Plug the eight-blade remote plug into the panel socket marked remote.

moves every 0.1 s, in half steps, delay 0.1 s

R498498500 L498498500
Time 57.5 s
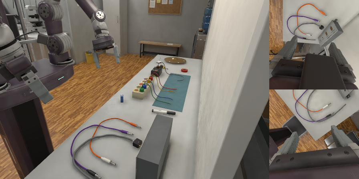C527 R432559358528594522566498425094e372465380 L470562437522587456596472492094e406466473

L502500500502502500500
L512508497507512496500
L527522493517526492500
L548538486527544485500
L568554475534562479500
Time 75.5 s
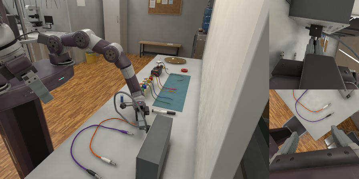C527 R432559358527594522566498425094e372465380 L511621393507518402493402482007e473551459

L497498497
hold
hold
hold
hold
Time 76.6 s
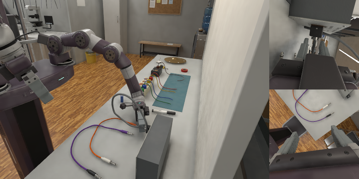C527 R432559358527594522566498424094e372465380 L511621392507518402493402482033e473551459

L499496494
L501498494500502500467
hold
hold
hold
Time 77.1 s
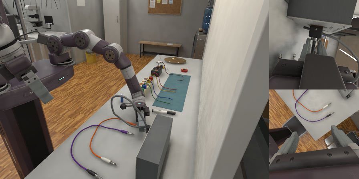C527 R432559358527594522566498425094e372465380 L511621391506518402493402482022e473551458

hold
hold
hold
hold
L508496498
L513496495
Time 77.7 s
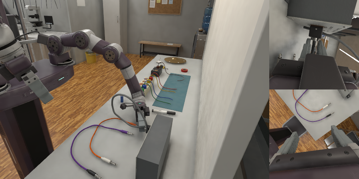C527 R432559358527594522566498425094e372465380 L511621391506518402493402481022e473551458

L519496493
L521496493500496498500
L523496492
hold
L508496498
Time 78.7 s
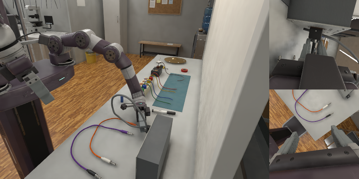C527 R433560358527594522566499425094e372465380 L512621391508518402493402481022e473551458

hold
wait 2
R496498501
L489498505
L494498501
L500498500498504500524
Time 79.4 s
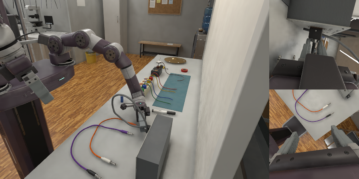C527 R432559358527594522566499425094e371465381 L512621391508519402493402481022e473550458

hold
hold
R500500500
L498496509502500500500
L496490526507500496500
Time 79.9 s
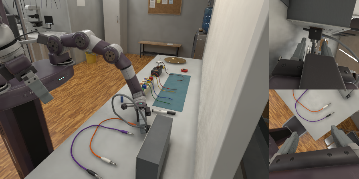C527 R432559358527594522566498425094e372465380 L512621391506518402493402482046e473552458

L494478545515500494516
L494464559524500490500
L495450563530500489532
R498498500 L495440557532502488500
L496440542526502489540
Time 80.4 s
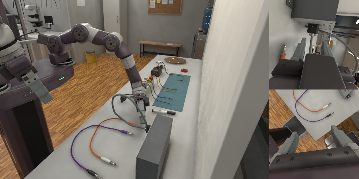C527 R432559358527594522566498425094e372465380 L512614402509532406487407467046e473535464

L496454528517502494540
L497470513508502498540
L499486504504500499512
hold
L496498501
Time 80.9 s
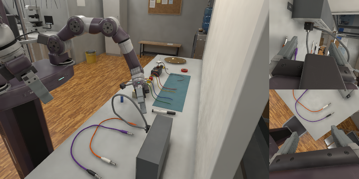C527 R432559358527594522566498425094e372465380 L512605409511544411482413454094e470520467

hold
hold
hold
hold
hold
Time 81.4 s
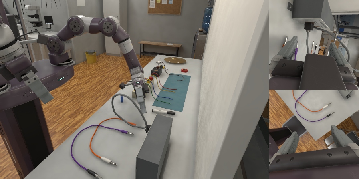C527 R432559358527594522566498425094e372465380 L511605409511545411482413454094e469520467

hold
hold
hold
hold
hold
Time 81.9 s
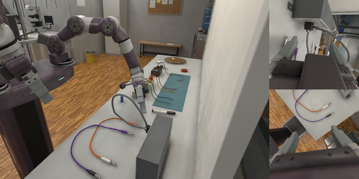C527 R432559358527594522566498425094e372465380 L511605409511545411482413454094e470520467

done
